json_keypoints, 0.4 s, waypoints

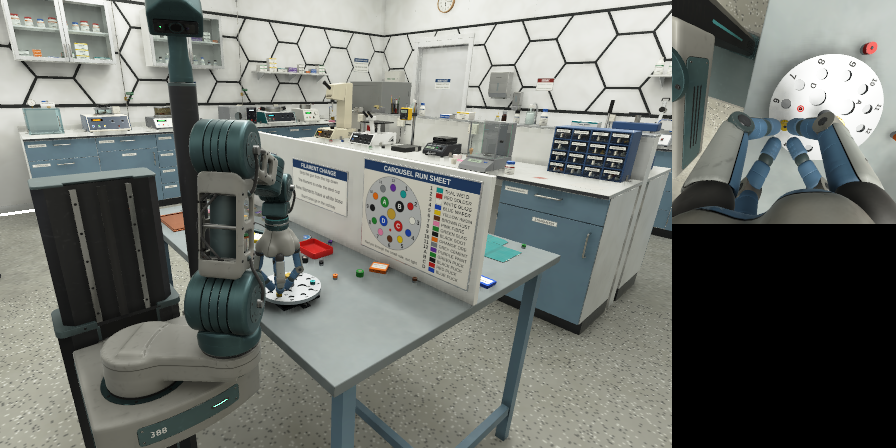R -43 354 919, 0 1 -100, 42 91 0, 18, tips 0 -19 157, 18 0 157, 0 18 157, -19 0 157. Base. Camera 760 -107 1407, -73 59 -33, 62 78 2
{"arm": {"points": [-42.0, 353.7, 1039.1, -50.6, 337.0, 919.1, -34.4, 371.6, 919.2], "thumb": [0.0, -18.9, 156.9], "index": [18.4, 0.0, 157.3], "middle": [0.0, 18.3, 157.2], "ring": [-18.6, 0.0, 157.2]}, "base": [0.0, 0.0, 0.000]}

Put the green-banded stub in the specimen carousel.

{"arm": {"points": [35.4, 332.6, 1098.3, 26.9, 314.4, 978.3, 44.0, 351.0, 978.3], "thumb": [0.0, -19.9, 156.9], "index": [19.9, 0.0, 157.3], "middle": [0.0, 19.1, 157.2], "ring": [-19.3, 0.0, 157.1]}}
